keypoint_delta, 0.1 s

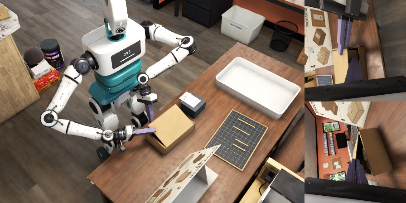R 0 1292 897, 93 21 29, -29 93 24, 4. L -8 1294 963, 19 84 -50, -64 49 59, 0. Base. Camera 1408, 0 76 65, 100 0 0

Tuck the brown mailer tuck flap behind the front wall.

R499502504498499507501491505 L503507499502500499502499499 B500500500
